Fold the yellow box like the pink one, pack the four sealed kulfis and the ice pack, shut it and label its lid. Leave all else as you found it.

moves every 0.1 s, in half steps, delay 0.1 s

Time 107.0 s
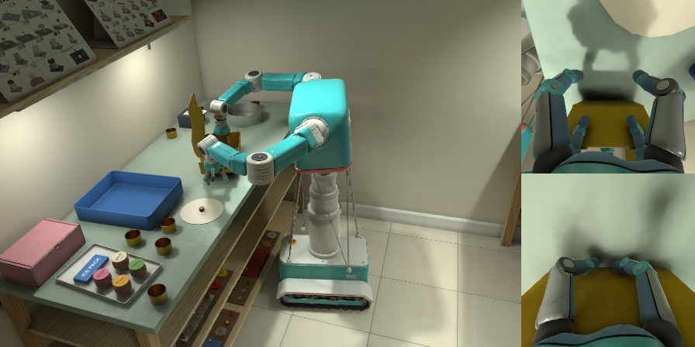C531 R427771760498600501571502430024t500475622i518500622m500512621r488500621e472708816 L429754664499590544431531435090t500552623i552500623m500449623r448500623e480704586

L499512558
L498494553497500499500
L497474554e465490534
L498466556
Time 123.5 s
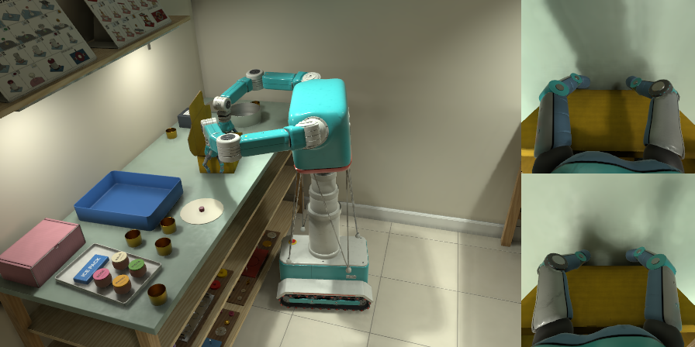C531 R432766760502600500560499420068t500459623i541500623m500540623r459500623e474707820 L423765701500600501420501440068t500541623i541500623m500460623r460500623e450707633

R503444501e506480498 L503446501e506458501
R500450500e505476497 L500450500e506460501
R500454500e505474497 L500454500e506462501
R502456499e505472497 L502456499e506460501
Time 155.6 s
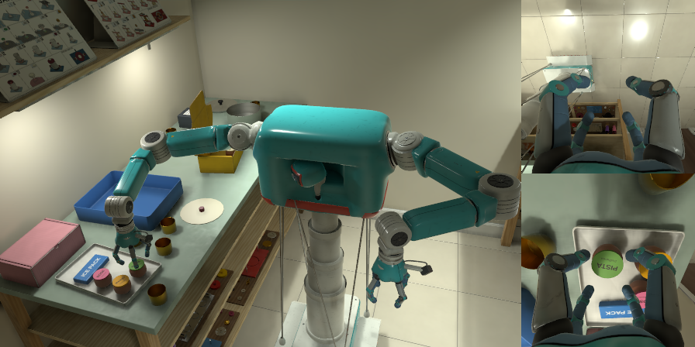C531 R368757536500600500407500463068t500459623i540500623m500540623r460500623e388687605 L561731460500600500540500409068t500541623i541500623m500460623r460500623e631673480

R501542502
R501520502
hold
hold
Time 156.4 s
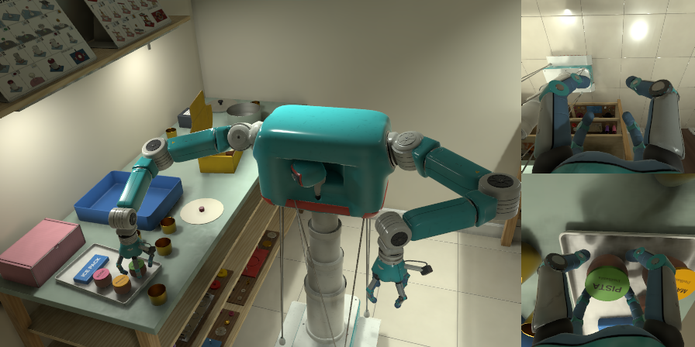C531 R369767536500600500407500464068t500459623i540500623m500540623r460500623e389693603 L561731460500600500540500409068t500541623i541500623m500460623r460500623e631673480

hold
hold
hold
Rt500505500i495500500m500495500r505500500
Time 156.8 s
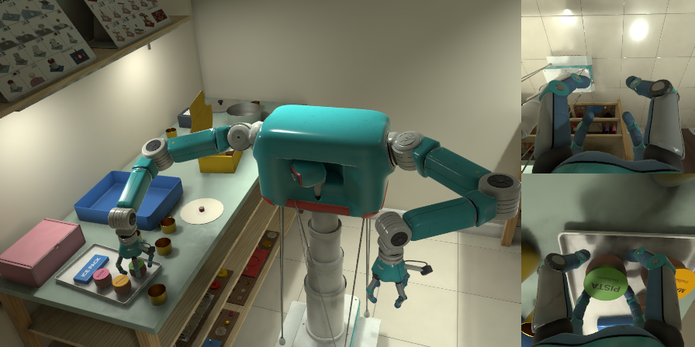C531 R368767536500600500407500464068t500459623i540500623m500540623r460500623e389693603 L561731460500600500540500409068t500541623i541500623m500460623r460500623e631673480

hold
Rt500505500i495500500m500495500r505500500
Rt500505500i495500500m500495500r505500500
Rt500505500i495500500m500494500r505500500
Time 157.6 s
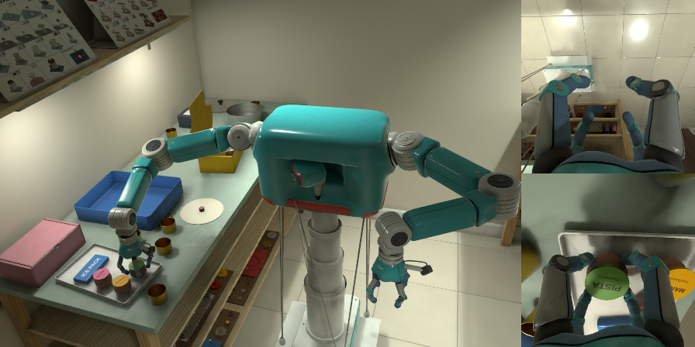C531 R368767536500600500407500464055t500465623i533500623m500533624r464500623e389693603 L561731460500600500540500409068t500541623i541500623m500460623r460500623e631673480

Rt500514496i483500494m500483494r519500494
Rt500513496m500483494
hold
Ri484500495
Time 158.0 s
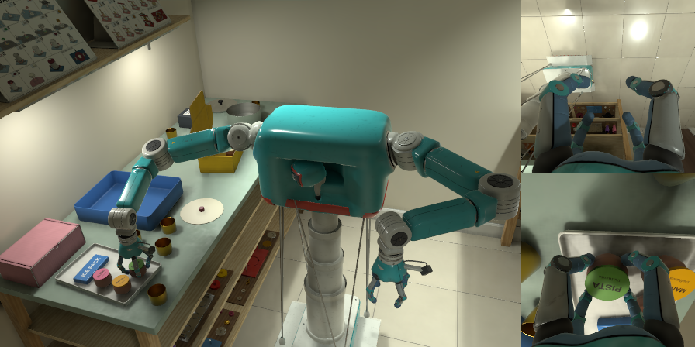C531 R368767536500600500407500464052t500467623i532500623m500532623r467500623e389693603 L561731460500600500540500409068t500541623i541500623m500460623r460500623e631673480

hold
hold
R501468502
R501436502
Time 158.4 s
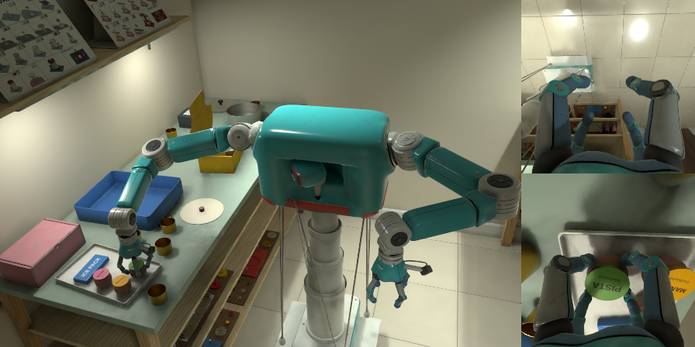C531 R368767536500600500407500464052t500467623i532500623m500532623r467500623e389693603 L561731460500600500540500409068t500541623i541500623m500460623r460500623e631673480

R501410502
R502400503500498500500
R508402505500488500500
R515416509502476499500
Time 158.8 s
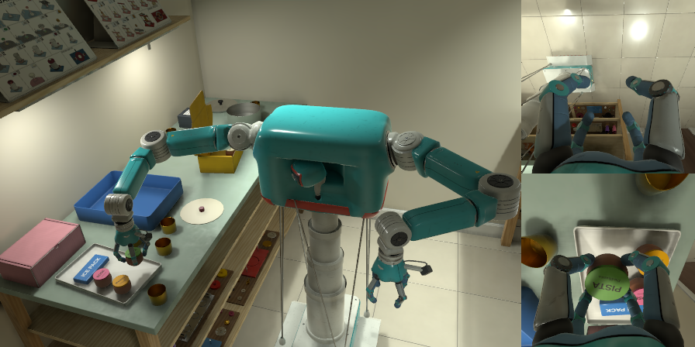C531 R368750536500600500407499463052t500467623i532500623m500532623r467500623e388684606 L561731460500600500540500409068t500541623i541500623m500460623r460500623e631673480

R522442512502468499500
R525464513499464498500
R517484508499476498500
hold
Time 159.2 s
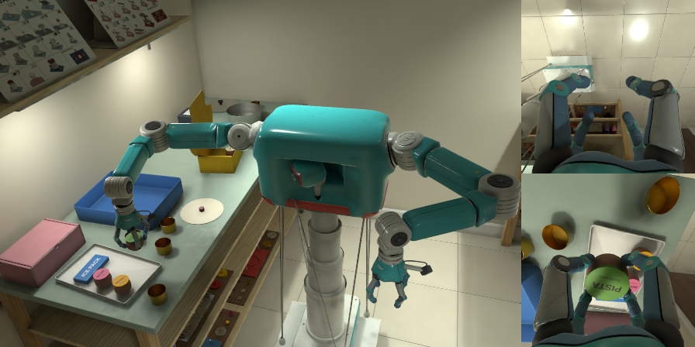C531 R373738538500600500417500444052t500467623i532500623m500532623r467500623e388677609 L561731460500600500540500409068t500541623i541500623m500460623r460500623e631673480

R501498502
hold
hold
B497500501
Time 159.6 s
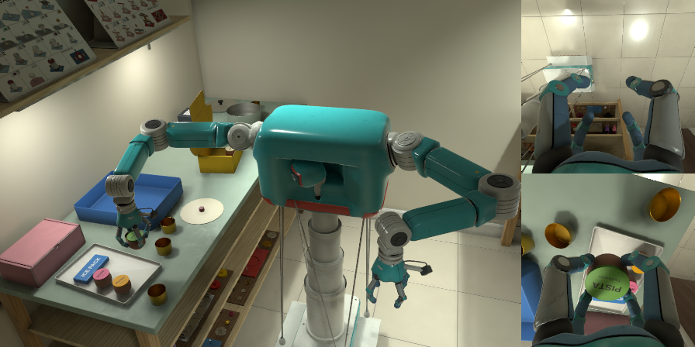C531 R373737538501600500419500441052t500467623i532500623m500532623r467500623e388676609 L561731460500600500540500409068t500541623i541500623m500460623r460500623e631673480

Ri484499495r517499494 B491500501
Ri484499495r517499494 B484500501
Ri484499496m499484495r517499495 B477500501
Ri484499496m499484495r517499495 B470500501
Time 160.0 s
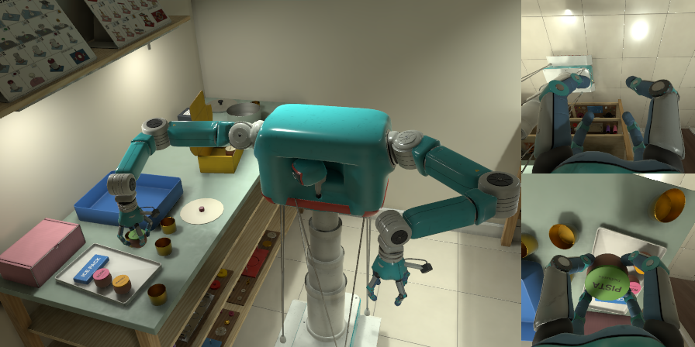C531 R374737542501600500419501441052t500467623i532500623m500532623r467500623e390676613 L562732464500600500540500409068t500541623i541500623m500460623r460500623e632673484

Ri484499495m499484495r517499495 B464500501
Ri484499495m499484495r517499495 B458500501
Ri484499495m499484495r517499495 B452500501
Ri484499495m499484495r517499495 B446500501
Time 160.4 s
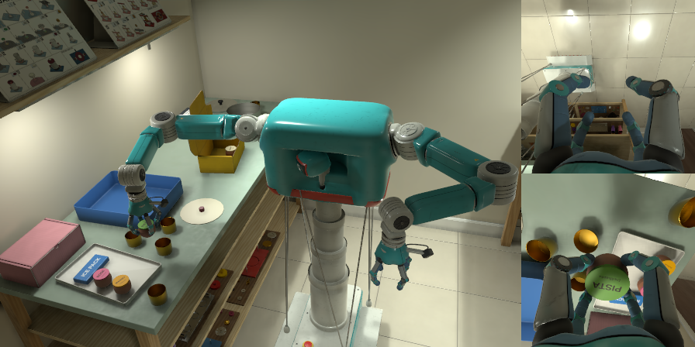C531 R379737554501600500419501441052t500467623i532500623m500532623r467500623e395676627 L566731476500600500540500409068t500541623i541500623m500460623r460500623e637673498

Ri484498495m499484495r517498495 B442500501
Ri484498495m499484495r517498495 B438500501
Ri484498495m499484495r517498495 B434500501
Ri484498495m499484495r517498495 B431499502
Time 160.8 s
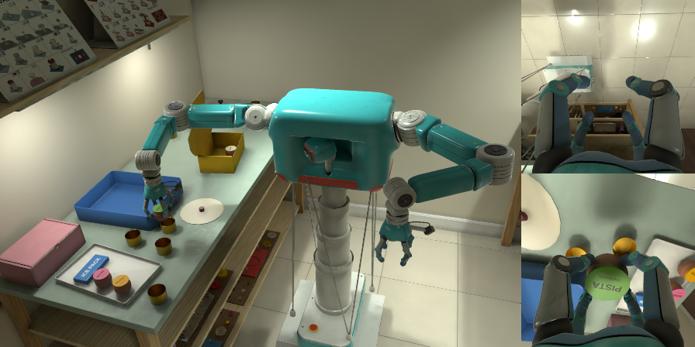C531 R388737579501600500419500441052t500467623i532500623m500532623r467500623e403676650 L576731501500600500540500409068t500541623i541500623m500460623r460500623e646673521

Ri484498495m499484495r517498495 B429499502
Ri484498495m499484495r517498495 B428500500
Ri484498495m499484495r517498495 B427500499
Ri484498495m499484495r517498495 B426500499
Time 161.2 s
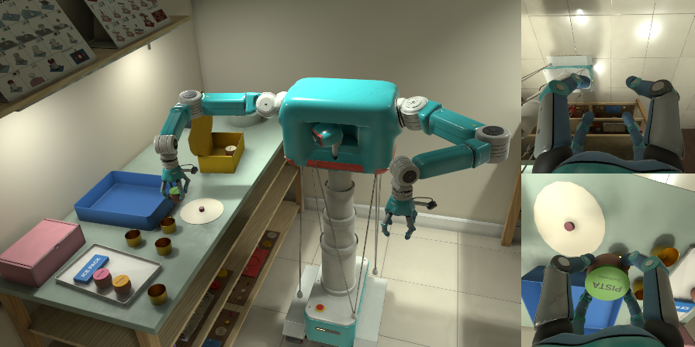C531 R398737607501600500419500441052t500467623i532500623m500532623r467500623e413676678 L586731530500600500541500409068t500541623i541500623m500460623r460500623e656673550

Ri484498495m499484495r517498495 B426500499
Ri484498495m499484495r517498495 B428500499
Ri484498495m499484495r517498495 B430500500
Ri484498495m499484495r517498495 B432500500
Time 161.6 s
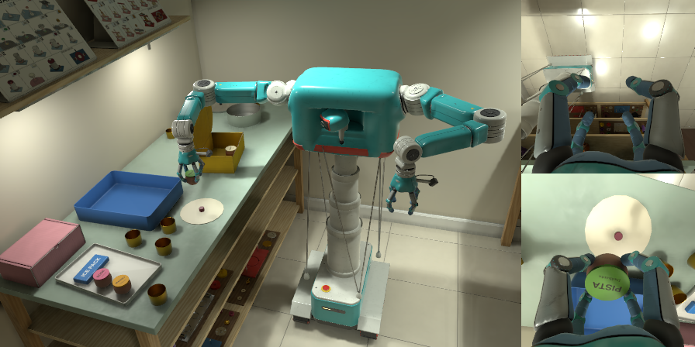C531 R409737637501600500419500441052t500467623i532500623m500532623r467500623e424676708 L597731560500600500541500409068t500541623i541500623m500460623r460500623e667673580

Ri484498495m499484495r517498495 B435500500
Ri484498495m499484495r517498495 B439500500
Ri484498495m499484495r517498495 B443500500
Ri484498495m499484495r517498495 B448500500
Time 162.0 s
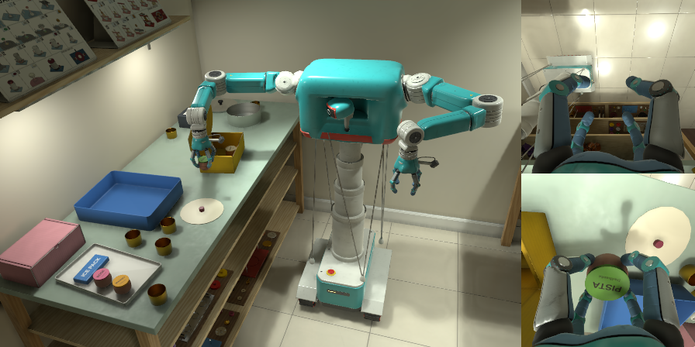C531 R418737663501600500419500441052t500467623i532500623m500532623r467500623e433676734 L606731586500600500541500409068t500541623i541500623m500460623r460500623e676673606

Ri484498495m499484495r517498495 B454500500
Ri484498495m499484495r517498495 B460500500
Ri484498495m499484495r517498495 B465500500
Ri484498495m499484495r517498495 B471500500
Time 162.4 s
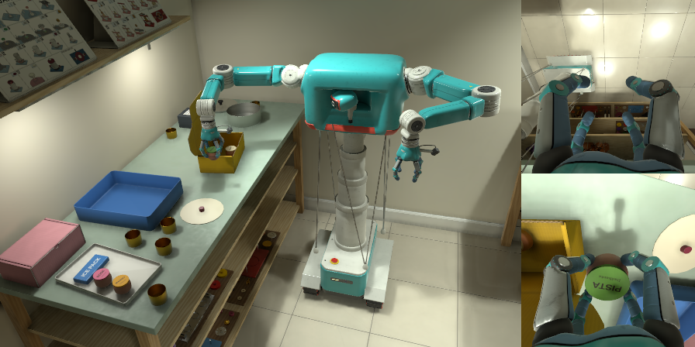C531 R425737682501600500419500441052t500467623i532500623m500532623r467500623e440676753 L613731605500600500541500409068t500541623i541500623m500460623r460500623e683673625

Ri484498495m499484495r517498495 B479500500
Ri484497495m499484495r517497495 B486500500
Ri484497495m499484495r517497495 B492500500
Ri484497495m499484495r517497495
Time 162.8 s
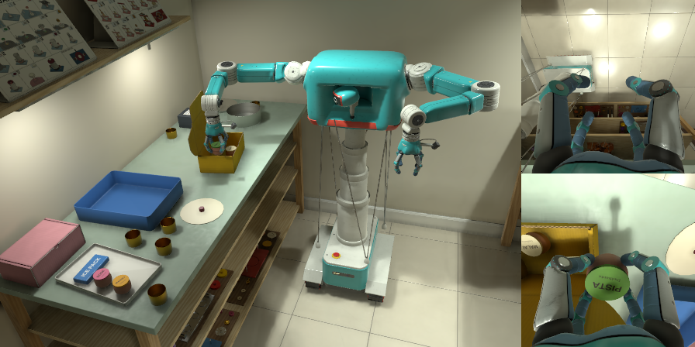C531 R429737692501600500419500441052t500467623i532500623m500532623r467500623e443676762 L617731614500600500541500409068t500541623i541500623m500460623r460500623e686673634

Ri484497495m499484495r517497495
Ri484497495m499484495r517497495
Ri484497495m499484495r517497495
Ri484497495m499484495r517497495
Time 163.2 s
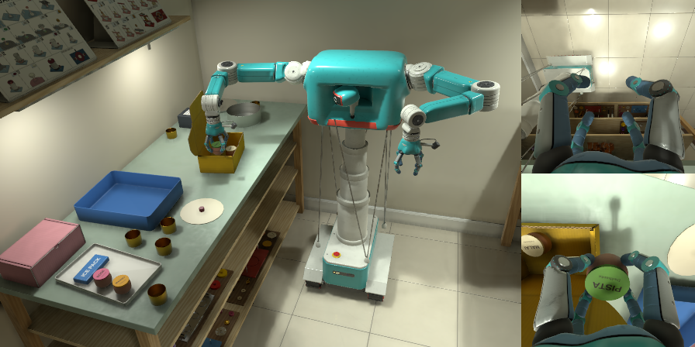C531 R429737692501600500419500441052t500467623i532500623m500532623r467500623e444676763 L617731615500600500541500409068t500541623i541500623m500460623r460500623e687673635

Ri484497495m499484495r517497495
Ri484497495m499484495r517497495
Ri484497495m499484495r517497495
Ri484497495m499484495r517497495
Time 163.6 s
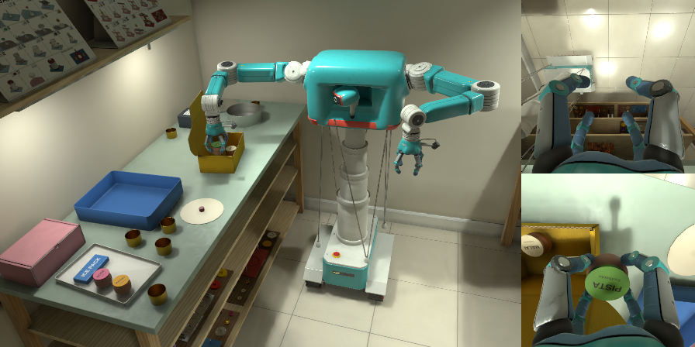C531 R429737692501600500419500441052t500467623i532500623m500532623r467500623e444676763 L617731615500600500541500409068t500541623i541500623m500460623r460500623e687673635

Ri484497495m499484495r517497495
R499498520i484497495m499484495r517497495
R494500546i484497495m499484495r517497495
R493500574i484497494m499484495r517497494
